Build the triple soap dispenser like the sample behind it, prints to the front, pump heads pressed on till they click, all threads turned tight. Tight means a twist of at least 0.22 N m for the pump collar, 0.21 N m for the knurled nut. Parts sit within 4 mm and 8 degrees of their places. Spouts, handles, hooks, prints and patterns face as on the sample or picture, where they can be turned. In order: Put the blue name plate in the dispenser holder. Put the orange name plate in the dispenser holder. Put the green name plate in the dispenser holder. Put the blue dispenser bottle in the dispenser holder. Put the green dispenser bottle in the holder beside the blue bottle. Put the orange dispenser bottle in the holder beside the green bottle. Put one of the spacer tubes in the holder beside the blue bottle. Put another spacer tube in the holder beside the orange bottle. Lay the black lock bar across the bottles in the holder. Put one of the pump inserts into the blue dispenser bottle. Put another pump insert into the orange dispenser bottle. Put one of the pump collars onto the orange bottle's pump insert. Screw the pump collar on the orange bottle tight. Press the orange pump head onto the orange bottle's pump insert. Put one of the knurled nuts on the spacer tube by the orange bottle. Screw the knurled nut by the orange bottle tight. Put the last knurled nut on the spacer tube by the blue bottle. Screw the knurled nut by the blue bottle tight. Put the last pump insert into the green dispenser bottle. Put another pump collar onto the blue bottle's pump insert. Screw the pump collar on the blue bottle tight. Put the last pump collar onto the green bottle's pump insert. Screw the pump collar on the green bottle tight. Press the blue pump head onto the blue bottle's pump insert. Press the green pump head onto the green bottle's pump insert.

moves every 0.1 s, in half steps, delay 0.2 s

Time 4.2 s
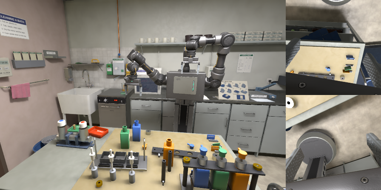C515 R486570518500600500406500533110e484495580 L599530536500600500595500467110e668464544

hold
R500496500 L500496500
R500484500e500486500 L500484500e500486500
R500470500e500470500 L500470500e501470498
R502458501e500458500 L502460501e500460500
R502450501e504454501 L502450501e499456508
R502450501e504454501 L502450501e499456508
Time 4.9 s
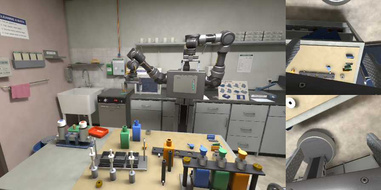C515 R486564518500600500406500533110e485489580 L599524536500600500595500467110e668458544

R499456502e500458500 L499456502e499458502
R500460500e498460499 L500460500e501458498
R500458500e500458500 L500458500e500458500
R500460500e500460500 L500460500e500460500
R500462500e500462500 L500462500e501460498
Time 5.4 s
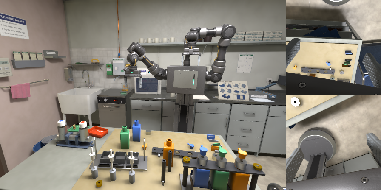C515 R486553518500600500406500533110e485480580 L599513536500600500595500467110e668449545

R500460500e500460500 L500460500e500460500
R500458500e500460500 L500458500e500460500
R500460500e500460500 L500460500e500460500
R500468500e496464501 L500468500e501462492
R502480501e494472500 L502480501e503470486
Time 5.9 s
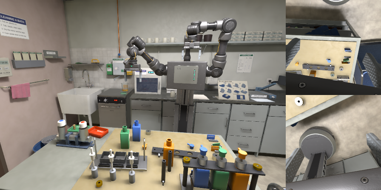C515 R486541518500600500406500533110e485469580 L599501536500600500595500467110e668438545

hold
hold
hold
hold
hold
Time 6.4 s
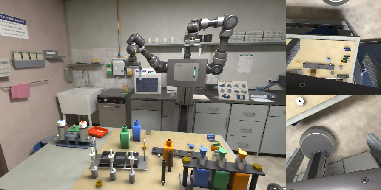C515 R486538518500600500406500533110e484463580 L599498536500600500595500467110e668432544

R500498500 B500500498
B500500492
B500500480
R497500501 B500500468
R496500505 L495500502 B500500457
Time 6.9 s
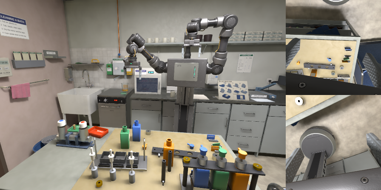C515 R484538521500600500406500535110e484463583 L598498536500600500594500465110e666432542

B500500449
B500500440
R499498502 L499498502 B500500433
B500500428
B500500424
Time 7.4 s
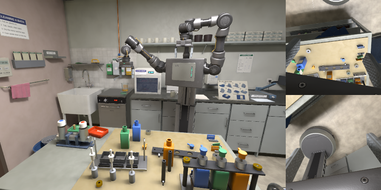C515 R467538551500600500416500554110e480463611 L581498542500600500584500446110e650432534

R499500502 B500500422
B500500422
R501500503 B500500424
B500500427
B500500432
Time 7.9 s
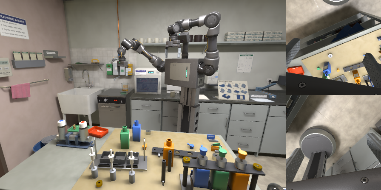C515 R455538597500600500435500576110e485463651 L562498555500600500565500424110e626432527

B500500440
R501498498 B500500448
B500500458
R501498496 B500500467
L501500496 B500500479
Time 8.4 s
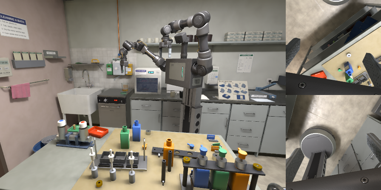C515 R455538632500600500453500588110e497463679 L551498569500600500548500412110e607432527

R501500496 B500500490
R500500494 B504500498
L501500496 B513500501
B525500501
B536500501
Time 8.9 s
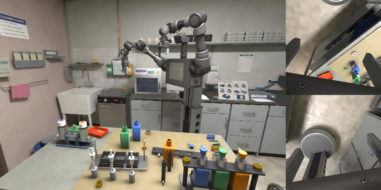C515 R455537637500600500456500590110e497463682 L549498570500600500544500410110e601432527

B545500501
B552500501
B558500501
B563500501
B566500500
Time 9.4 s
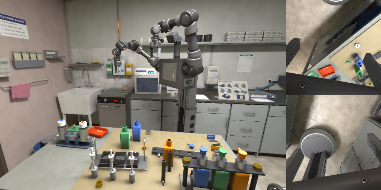C515 R431538625500600500456500590110e474463670 L525498558500600500544500410110e579432515

B566500500
B564500500
B560500501
B555500501
B548500501
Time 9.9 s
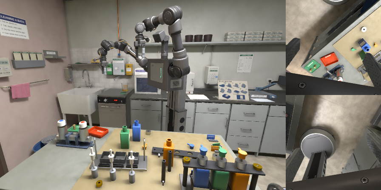C515 R399538609500600500456500590110e442463655 L492498542500600500544500410110e547432500

B538500500
B529500500
B518500500
B508500500
B501500503
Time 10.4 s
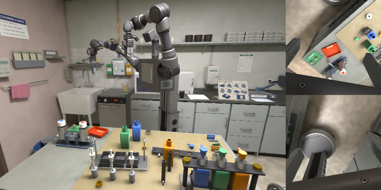C515 R382539600501600501456500590110e425463646 L475498534501600500544500410110e530432491

B499500508
B499500515
B500500521
R496502494 B500500527
B500500533
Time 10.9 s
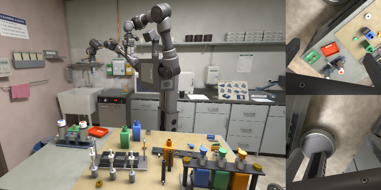C515 R382538595500600500452500588110e422463641 L478498532500600500548500412110e534432491

L503500499 B500500538
L506498500 B500500543
R504498499 B500500548
B500500553
B500500557
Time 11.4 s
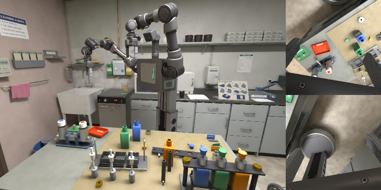C515 R381538570500600500439500580110e414463622 L486498522500600500561500421110e547432491

R499500497 B500500562
B500500566
R503498499 B500500569
B500500573
B500500577
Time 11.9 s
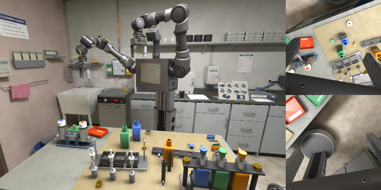C515 R387538531500600500422500563110e407463590 L500498510500600500578500437110e567432494

L503500499 B500500578
B500500580
B500500583
B500500584
B500500585
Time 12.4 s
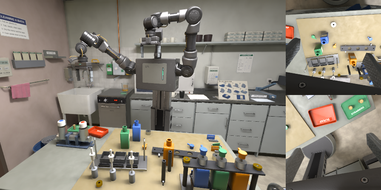C515 R408538487500600500407500537110e410463549 L522498500500600500593500463110e591432505

B500500584
R502500501 B500500585
B500500585
B500500583
B500500582
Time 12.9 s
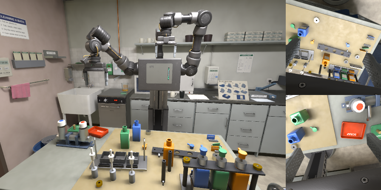C515 R444538448500600500400500505110e426463508 L548498498500600500600500495110e612432525

B500500580
B500500579
B500500576
B500500572
B500500569
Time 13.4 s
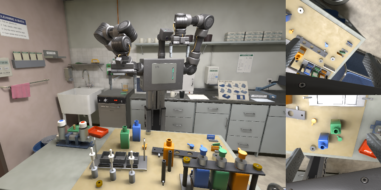C515 R488538425500600500403500475110e452463476 L572498503500600500597500525110e624432548

R497498501 B500500566
B500500562
B500500558
B500500552
B500500547
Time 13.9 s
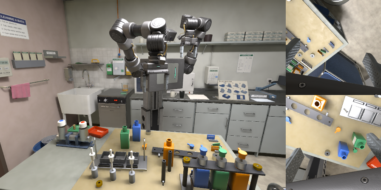C515 R526538416500600500412500452110e479463457 L589498513500600500588500548110e629432569

R497500501 B500500542
B500500537
L498500499 B500500531
R498500499 B500500526
L498500499 B500500520
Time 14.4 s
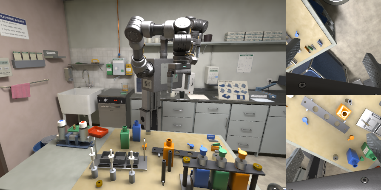C515 R551538416500600500421500439110e498463449 L598498521500600500579500561110e629432582

R498500499 B500500514
R496500499 B500500508
hold
hold
R516522514500482500460 L513520505500478500460
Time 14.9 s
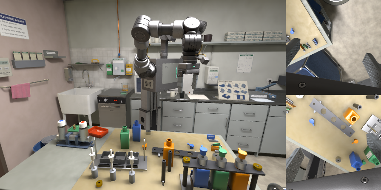C515 R558538416500600500424500435110e504463447 L600498523500600500576500565110e629432586

R536548529500462500460 L528544510500452500460
R559570544500446500460 L548566514500430500460
R573584553500432500461 L560582516500412500467
R575592558500426500500 L564588518500404500500
R574594562501426498500e567548479 L561588519500402500500e579546493
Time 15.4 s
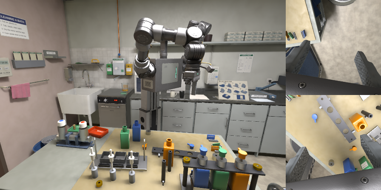C515 R569552425499600500454500411076e511468443 L609511526500600500536500593064e644438583

R572594561501426498500 L557588520500402500500e571546497
R569592558501426498500 L555588519500402500500e565548497
R571592558501426498500 L557588520500402500500e563550496
R573594559500426500500e587566500 L559588518500402500500e558552497
R575594558500426500500 L561588519500402500500e555554500
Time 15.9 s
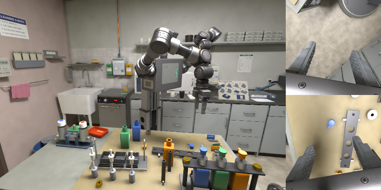C515 R589578441500600500523500403066e533481441 L625536531500600500447499585060e663452581

R573594557501428498500 L561586519500402500500e552554503
R571594558499428497500 L559586520499402497500
R569594558499428497500e586576532 L557586520499404497500
R569592558501428498500e581584536 L555586519500404500500
R566588553501430498500e574582543 L554582516500408500500
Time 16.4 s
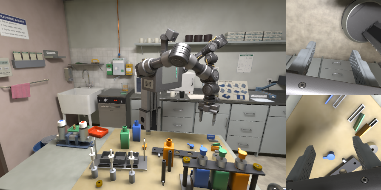C515 R609604457500600500580500441066e558500447 L642560536500600500400500508060e678467581

R553572542498444499500e556568539 L544566513501426498500
R538552530498460499500 L530546510501448498500
R518526515499478497500 L513522505498472499500
L501504503
hold
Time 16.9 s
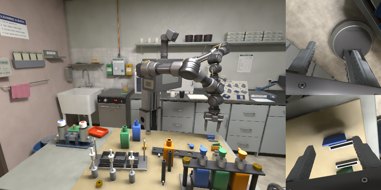C515 R622622467500600500599500483066e572515456 L652576539499600500413500450060e686480583

R498498499
L501500498
hold
R499512496
R496534486
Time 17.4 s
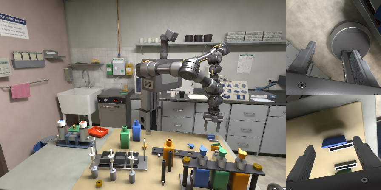C515 R622621467500600500599500483066e572515456 L652576539500600500413500450060e686480583

R494546485
R497544490502498501500
R499530497
R500512500
hold
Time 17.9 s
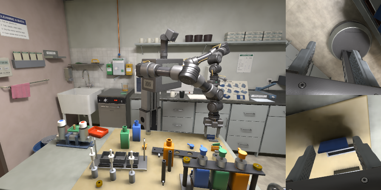C515 R621631465500600501599500484066e573523456 L652576539500600500413500450060e686480583

hold
R500498500498500499460
R500500500500500500460
R500500500500500500460
R500500500500500500460
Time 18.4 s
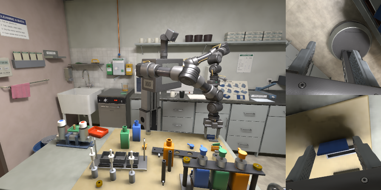C515 R621631465500600500599500484060e573523456 L652576539500600500413500450060e686480583

R499498502500500500460
R497500501500500500490
R498500499500500500490
R500500500500500500490
hold
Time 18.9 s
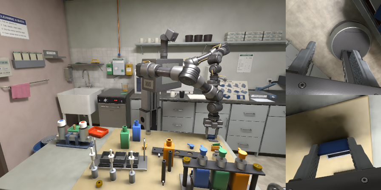C515 R621631465500600500599500484049e572523456 L652576539500600500413500450060e686480583

hold
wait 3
R498476499
R496454494
R488450475
R473460450
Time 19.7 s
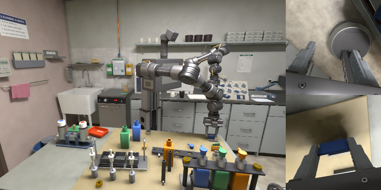C515 R621626464500600500599500484049e571520455 L652576539500600500413500450060e686480583

R455460423e444478453
R440458403500498500500e427480443
R433456394500496500500
R427458399
R421456405500498500500e416478456
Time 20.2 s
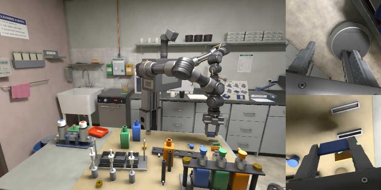C515 R608615443500600500599500485049e555512442 L652576539500600500413500450060e686480583

R418456408500498500500e411482459
R412456412500498500500
R406458417499498502500e412482472
R400460423499498502500
R393460429500498500500
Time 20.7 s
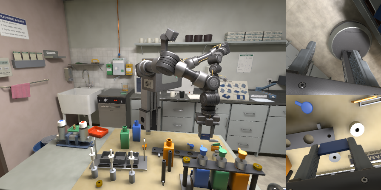C515 R585603418500600500599500487049e531506432 L652576539500600500413500450060e686480583

R388464438500496500500
R385472446
R384482451499498502500e402500496
R379490458499496502500
R374502467
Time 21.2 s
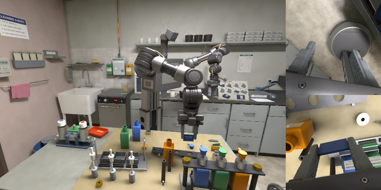C515 R554594402500600500599500490049e504502429 L652576539500600500413500450060e686480583

R373512475500498500500
R374526484500498500500
R378538492500498500500
R380552499499498502500e410542522
R387562503499498502500e413554525
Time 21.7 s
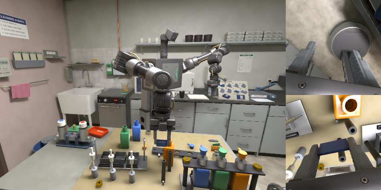C515 R520600395501600501600499493049e477507432 L652576539500600500413500450060e686480583

R394570508500498500500e425554527
R401574510500498500500e436548526
R423564509e454540522
R447546507
R475526504
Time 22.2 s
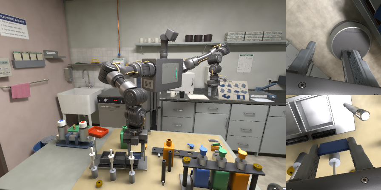C515 R492618397500600501600500495049e458520439 L652576539500600500413500450060e686480583

hold
hold
hold
hold
hold
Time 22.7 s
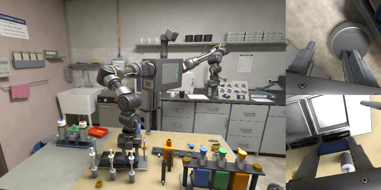C515 R489621398500600500600500494049e457522440 L652576539500600500413500450060e686480583

R502502501
R506506500500498500500
R506510500
R506514500
R504516499
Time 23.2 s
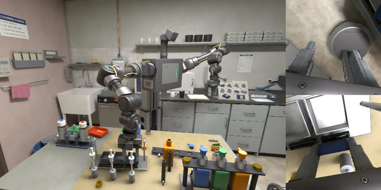C515 R490623398500600500600500495049e458522439 L652576539500600500413500450060e686480583

R502516501
R500518500498500499500
R500520500
R500512500
hold
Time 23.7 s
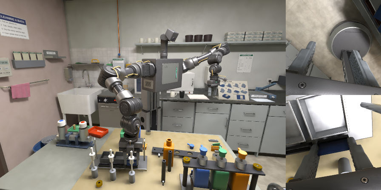C515 R491628398500600500600500495049e459524438 L652576539500600500413500450060e686480583

hold
R499500502500500500510
R499500502500500500508
hold
hold
R500496500
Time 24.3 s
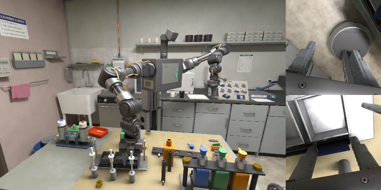C515 R491628398500600500600500495058e459524438 L652576539500600500413500450060e686480583

R500472500
R506444500
R524430498
R545430499502500501509
R579432498502502501500
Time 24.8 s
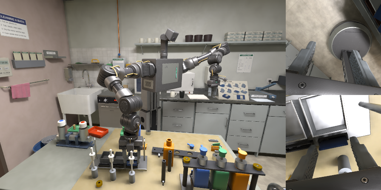C515 R492620398500600500600500495057e457521439 L652576539500600500413500450060e686480583

R604436498e559464472
R618438501500502500500
R621442506500504500500
R619452511e591460474
R623458517500502500500e598456479
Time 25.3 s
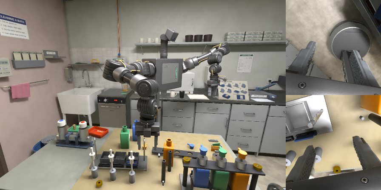C515 R516602397500600500600500493066e473512432 L652576539500600500413500450060e686480583

R624470522500502500500
R626484527500504500500
R629500532
R627514536502502501500
R623526542501502498500
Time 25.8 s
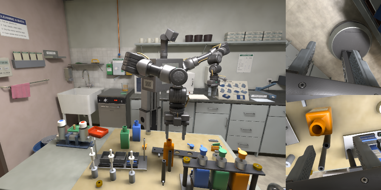C515 R550594403500600500600500490066e501506428 L652576539500600500413500450060e686480583

R618532545501504498500e607520509
R614540550e609522516
R610548555500502500500
R605554557498504499500
R601556558
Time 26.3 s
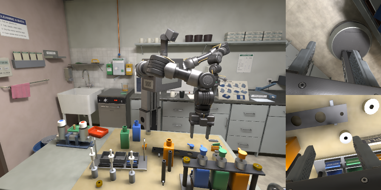C515 R583603415500600501599500488066e532513431 L652576539500600500413500450060e686480583

R595558561501502498500
R589560560
R572550550498502499500
R551534537498502499500
R526518517
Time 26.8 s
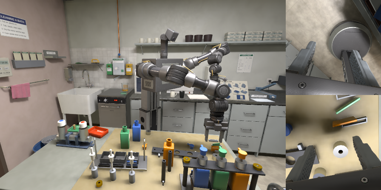C515 R609619432500600501599500485066e556526443 L652576539500600500413500450060e686480583

R507506505
R498500499
hold
R499502497
R494518492500496500500
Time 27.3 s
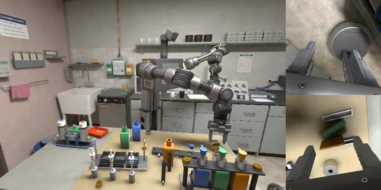C515 R614622435500600500599500485066e560528445 L652576539500600500413500450060e686480583

R489536483500494500500
R492542487
R496536494
R498518499
hold
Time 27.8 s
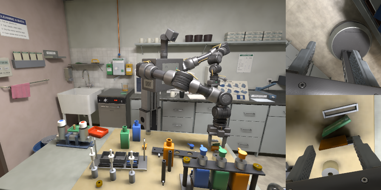C515 R613630433500600500599500487066e560533446 L652576539500600500413500450060e686480583

hold
R500500500500500500460
R500500500500500500460
R500500500500500500460
R500500500500500500460
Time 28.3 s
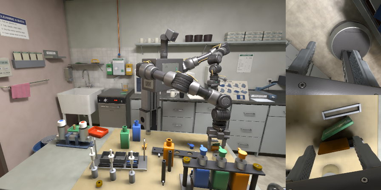C515 R613631433500600500599500487055e560534446 L652576539500600500413500450060e686480583

R500500500500500500490
R499500502500500500490
R500500500500500500490
hold
hold
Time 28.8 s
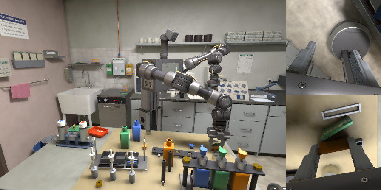C515 R613631433500600500599500487049e560534446 L652576539500600500413500450060e686480583

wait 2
R498474499
R492448497
R471440486
R446444473e444450461
R421438460500498500500
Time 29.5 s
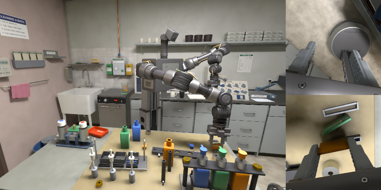C515 R612624432500600500599500487049e556528442 L652576539500600500413500450060e686480583

R403434451
R394432451502498501500
R392432452
R390434456
R390436458500498500500e396436487
